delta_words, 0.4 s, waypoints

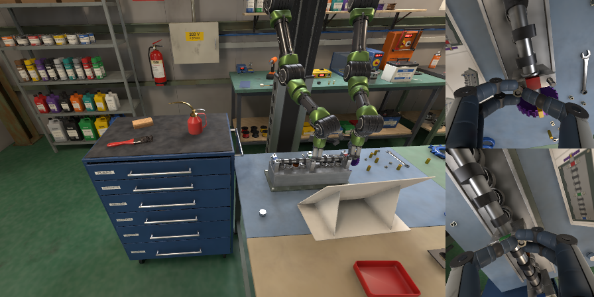R 449 645 861, 0 100 0, -27 0 -96, 1, tips 0 -12 128, 12 3 129, -12 11 131. L 634 646 873, 0 100 0, 28 0 96, 2, tips 0 11 128, 12 -11 131, -12 -6 130. Base. Camera 802, -1 56 83, 100 2 0

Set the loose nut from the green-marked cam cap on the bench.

R up 2 near 2 cw 55 open 14t500493500i500512500m500504500 L right 1 up 3 near 2 cw 55 open 10t500505500i500495500m500496500 B500500500
